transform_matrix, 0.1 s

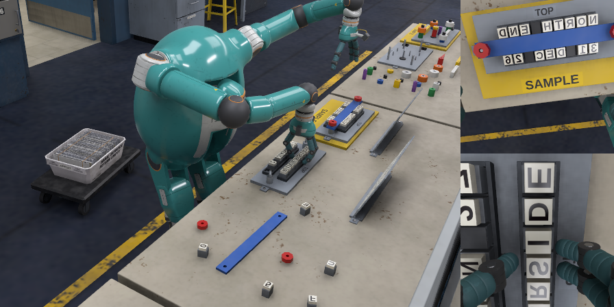R 402 107 40, 1 0 -100, 96 26 1, 33, tips 0 -25 146, 12 24 147, -12 25 147. L 276 517 248, 1 0 -100, 3 -100 0, 126, tips 0 75 145, 12 -74 147, -12 -74 147. Base. Camera 1284 -1199 954, -58 63 -51, 72 70 4
right matrix: -0.265 0.964 0.008 0.402 0.964 0.265 0.001 0.107 -0.001 0.008 -1.000 0.040; gripper: 0.033; thumb: 0.000 -0.025 0.146; index: 0.012 0.024 0.147; middle: -0.012 0.025 0.147
left matrix: 1.000 0.026 0.006 0.276 0.026 -1.000 0.000 0.517 0.006 0.000 -1.000 0.248; gripper: 0.126; thumb: 0.000 0.075 0.145; index: 0.012 -0.074 0.147; middle: -0.012 -0.074 0.147
base: 0.000 0.000 0.000

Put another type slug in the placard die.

right matrix: -0.265 0.964 0.008 0.402 0.964 0.265 0.001 0.107 -0.001 0.008 -1.000 0.051; index: 0.012 0.025 0.147; middle: -0.012 0.024 0.147
